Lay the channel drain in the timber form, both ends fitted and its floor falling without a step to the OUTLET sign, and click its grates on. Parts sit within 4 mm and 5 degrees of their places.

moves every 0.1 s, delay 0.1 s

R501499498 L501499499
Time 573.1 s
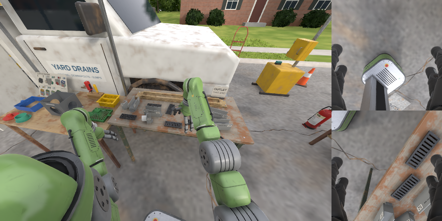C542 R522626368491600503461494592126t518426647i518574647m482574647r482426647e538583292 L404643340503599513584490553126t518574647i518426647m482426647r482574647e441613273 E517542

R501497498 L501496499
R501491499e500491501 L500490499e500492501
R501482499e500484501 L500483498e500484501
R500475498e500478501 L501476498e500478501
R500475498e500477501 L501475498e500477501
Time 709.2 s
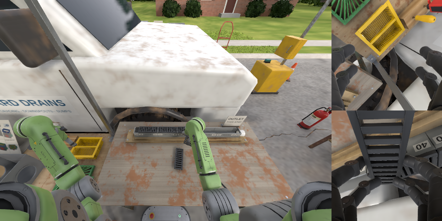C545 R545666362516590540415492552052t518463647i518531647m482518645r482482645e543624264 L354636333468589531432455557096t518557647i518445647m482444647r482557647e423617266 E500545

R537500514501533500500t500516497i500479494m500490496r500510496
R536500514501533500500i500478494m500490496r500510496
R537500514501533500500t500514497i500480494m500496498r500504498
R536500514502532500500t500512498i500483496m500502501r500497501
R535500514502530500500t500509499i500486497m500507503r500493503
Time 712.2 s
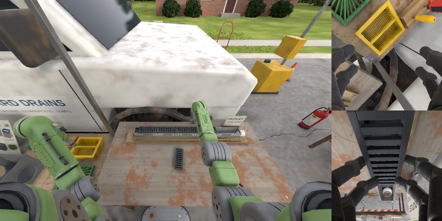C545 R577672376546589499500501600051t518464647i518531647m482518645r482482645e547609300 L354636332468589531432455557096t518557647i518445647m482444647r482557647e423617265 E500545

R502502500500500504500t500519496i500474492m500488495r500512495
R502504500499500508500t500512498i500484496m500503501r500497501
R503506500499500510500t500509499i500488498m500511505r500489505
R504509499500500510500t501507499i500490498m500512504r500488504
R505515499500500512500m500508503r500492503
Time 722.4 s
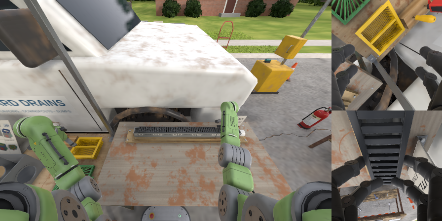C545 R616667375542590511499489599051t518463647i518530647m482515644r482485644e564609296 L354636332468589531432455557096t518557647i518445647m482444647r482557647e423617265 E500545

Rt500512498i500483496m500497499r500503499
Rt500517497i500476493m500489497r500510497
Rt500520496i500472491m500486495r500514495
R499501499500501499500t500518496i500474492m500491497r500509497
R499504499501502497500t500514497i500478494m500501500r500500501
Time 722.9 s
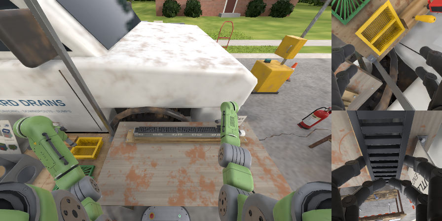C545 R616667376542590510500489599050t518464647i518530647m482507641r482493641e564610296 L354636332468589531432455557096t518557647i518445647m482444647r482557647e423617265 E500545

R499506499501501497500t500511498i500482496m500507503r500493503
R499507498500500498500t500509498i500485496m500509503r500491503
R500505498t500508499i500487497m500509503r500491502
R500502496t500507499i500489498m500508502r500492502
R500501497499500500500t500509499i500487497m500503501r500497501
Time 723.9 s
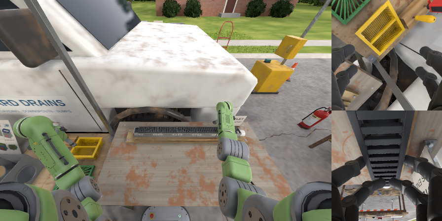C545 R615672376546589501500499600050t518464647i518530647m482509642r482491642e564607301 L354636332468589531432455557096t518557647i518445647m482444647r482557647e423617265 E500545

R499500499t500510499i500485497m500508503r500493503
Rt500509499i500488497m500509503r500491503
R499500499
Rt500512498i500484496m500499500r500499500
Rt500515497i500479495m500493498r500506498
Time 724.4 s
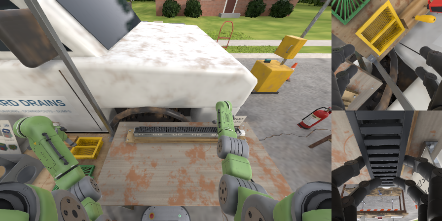C545 R615672376546589500500500600051t518463647i518530647m482517645r482483645e564606303 L354636333468589531432455557096t518557647i518445647m482444647r482557647e423617265 E500545

Rt500519496i500474492m500488495r500513495
R501501499500500502500t500520496i500474492m500489496
R502503499500500506500t500518496i500476493m500496498r500505498
R503505499500500509500t500514497i500481495m500504502r500496502
R503507499500500510500t500512498i500484496m500508503r500492503
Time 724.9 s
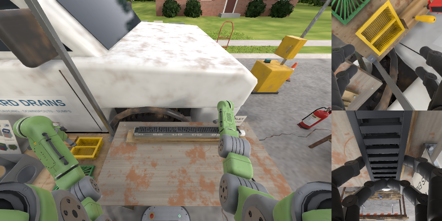C545 R615672377539592500500500600050t518463647i518529647m482508641r482493641e567604304 L354637333468589531432455557096t518557647i518445647m482444647r482557647e423617266 E500545

R503512499500500511500t500510499i500487498m500509504r500491504
R504519498500500514500t501509499i500489498m500508503r500492503
R503523497500500512500t501513498i500485497m500503501r500497501
R502524497499500507500t500518497i500479494m500498500r500503500
R501518497t500523495i500471491m500491498r500510498
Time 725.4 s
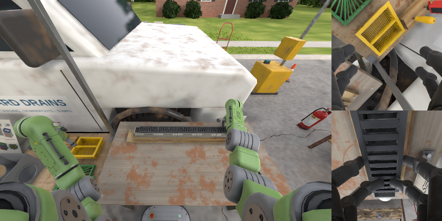C544 R617673379524597501500499600051t518462647i518529647m482511641r482488641e574599309 L355637334468589532431455557096t518557647i518445647m482444647r482557647e424618268 E500545

R500507497t500527494i500467488m500487496r500514496
R500501497m500487496r500513496
Rt500523495i500470490m500496500r500505499
R500500497t500518496i500477493m500501501r500499501
Rt500515497i500482495m500506503r500494503
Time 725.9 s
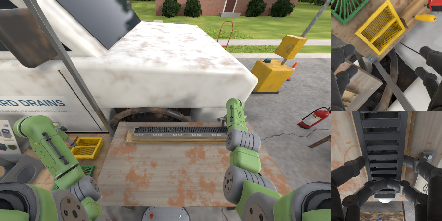C545 R615673376521598500500500600050t518463647i518529647m482506640r482494640e572599306 L354636332467589531432455557096t518557647i518445647m482444647r482557647e423617265 E500545

Rt500512499i500485497m500509504r500491504
Rt500510499i500487497m500511504r500489504
Rt500505500i500493499m500506503r500494503
Rt500501500i500498500m500499500r500501500
Rt500500499i500500499
Rt500499499i500501499m500500499r500501499
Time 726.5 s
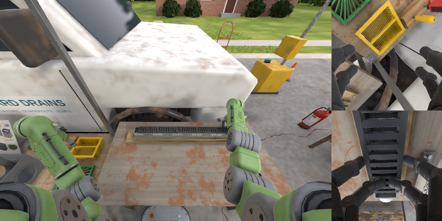C545 R616673376522598500500500600055t518461647i518531647m482509641r482492641e573599306 L354636333468589531432455557096t518557647i518445647m482444647r482557647e423617266 E500545

Rt500498500i500502500m500501500r500499500
Rt500498500i500502500m500502500r500498500
Rt500493500i500508500m500515503r500485503
Rt500489500i500512500m500534505r500466505
Rt500485500i500516500m500550504r500450504
Rt500483500i500517500m500557499r500443499
Ri500514499m500538497r500446494
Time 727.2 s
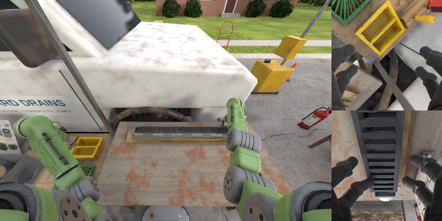C545 R616672377522598500500500600087t518444647i518547647m482552646r482460645e573598307 L354637333468589531432455557096t518557647i518445647m482444647r482557647e423617266 E500545

Rt500495499m500508500r500453491
Rt500501500m500491503r500499501
Rt500504500r500519506
Rt500504500r500524507
Rt500504500
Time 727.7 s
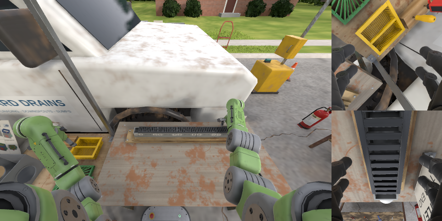C545 R616673376521598499500501600098t518442647i518556646m482558646r482437645e572599306 L354636332467589531432455557096t518557647i518445647m482444647r482557647e423617265 E500545

Rm500498500r500507501
R500499499m500499500
R499496498501500500500
R497489496502500500500
R492482493505500501500e493510484
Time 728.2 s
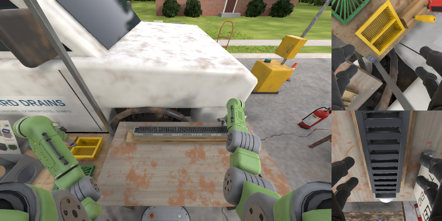C545 R615672376521598501500499600096t518444647i518556646m482556647r482444646e572599305 L354636332467589531432455557096t518557647i518445647m482444647r482557647e423617265 E500545

R484475489509499501500e486520470
R477472483513499501500e481522459 Le498503502
R472471480516499501500
R471471479517498501500
R472473480516498502500
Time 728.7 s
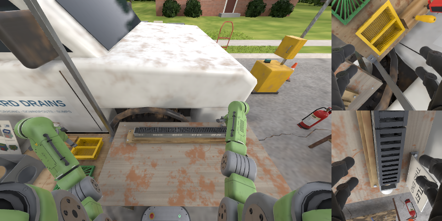C545 R603658369520594526498474596096t518444647i518556646m482556647r482444646e562612282 L354638332468589531432455557096t518557647i518445647m482444647r482557647e423619266 E500545

R476478483514498502500
R483484488510499501500
R490491493506499501500
R496496497
hold
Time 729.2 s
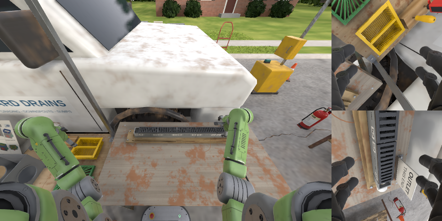C545 R595650364517589542496458591096t518444647i518556646m482556647r482444646e556616269 L354638333468589531432455557096t518557647i518445647m482444647r482557647e423619266 E500545

hold
hold
R500500498
R500500498501500500500
hold
hold
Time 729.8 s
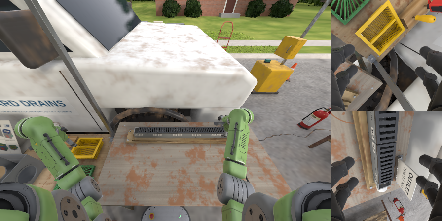C545 R594650364517589542496457590096t518444647i518556646m482556647r482444646e556616268 L354638333468589531432455557096t518557647i518445647m482444647r482557647e423619266 E500545

hold
hold
hold
hold
hold
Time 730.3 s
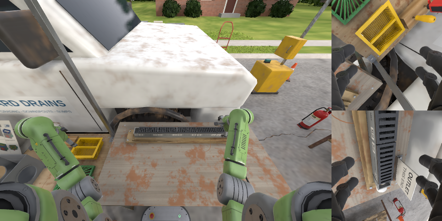C545 R594650364517589542496458590096t518444647i518556646m482556647r482444646e556616268 L354638333468589531432455557096t518557647i518445647m482444647r482557647e423619266 E500545

hold
hold
hold
hold
hold
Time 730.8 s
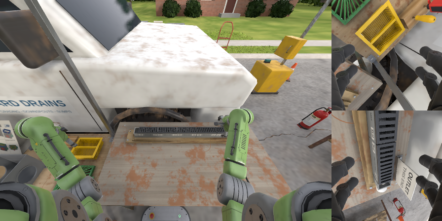C545 R594650364517589542496458590096t518444647i518556646m482556647r482444646e556616268 L354638333468589531432455557096t518557647i518445647m482444647r482557647e423619266 E500545

done
